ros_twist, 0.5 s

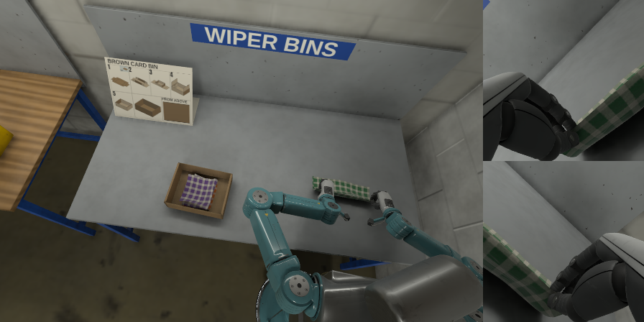R 515 -140 890, 26 -1 -96, 96 -2 26, 0, tips 16 41 123, 20 55 125, 4 55 124. L 518 90 891, 27 -1 -96, -96 1 -27, 0, tips 16 -42 123, 21 -56 125, 5 -57 125. Base. Camera 46 424 1978, 44 5 -90, 19 -98 5

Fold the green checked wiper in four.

right_twist: {linear: {x: -0.053, y: 0.001, z: -0.045}, angular: {x: 0.00, y: -0.05, z: 0.00}}
right_gripper: {position: 0.000}
right_thumb: {thumb_x: 0.000, thumb_y: 0.000, thumb_z: 0.000}
right_index: {index_x: 0.000, index_y: 0.000, index_z: 0.000}
right_middle: {middle_x: 0.000, middle_y: 0.000, middle_z: 0.000}
left_twist: {linear: {x: -0.053, y: 0.001, z: -0.045}, angular: {x: 0.01, y: -0.06, z: 0.00}}
left_gripper: {position: 0.000}
left_thumb: {thumb_x: 0.000, thumb_y: 0.000, thumb_z: 0.000}
left_index: {index_x: 0.000, index_y: 0.000, index_z: 0.000}
left_middle: {middle_x: 0.000, middle_y: 0.000, middle_z: 0.000}
cmd_vel: {linear: {x: 0.000, y: 0.000}, angular: {z: 0.000}}
